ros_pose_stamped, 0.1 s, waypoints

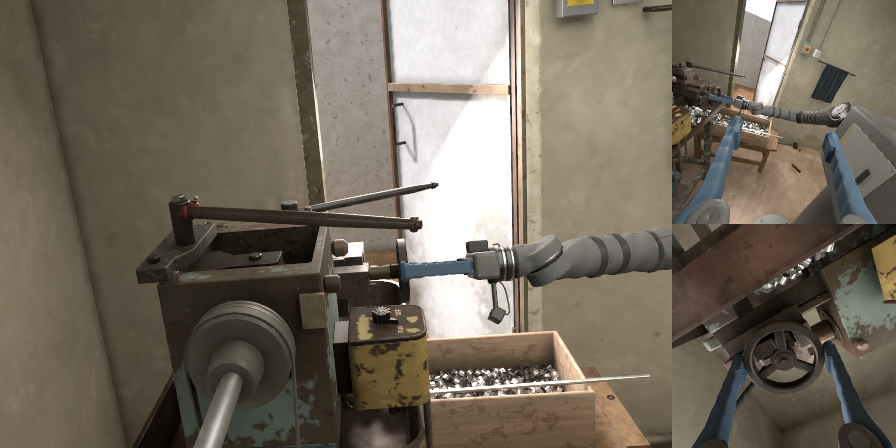R 723 -342 1020, 99 14 1, -14 93 33, 117. L 334 119 1271, 4 -98 -18, -98 -7 18, 124. Camera 616 769 1450, 19 -94 -28, -98 -17 -9
right_pose: {position: {x: 0.7230, y: -0.3424, z: 1.0199}, orientation: {x: 0.067, y: 0.701, z: 0.168, w: 0.689}}
right_gripper: {position: 0.1168}
left_pose: {position: {x: 0.3342, y: 0.1193, z: 1.2710}, orientation: {x: 0.599, y: -0.479, z: 0.421, w: 0.484}}
left_gripper: {position: 0.1240}

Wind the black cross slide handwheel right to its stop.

right_pose: {position: {x: 0.7227, y: -0.3433, z: 1.0196}, orientation: {x: -0.107, y: 0.699, z: -0.012, w: 0.707}}
right_gripper: {position: 0.1073}
left_pose: {position: {x: 0.3343, y: 0.1192, z: 1.2710}, orientation: {x: 0.599, y: -0.478, z: 0.421, w: 0.485}}
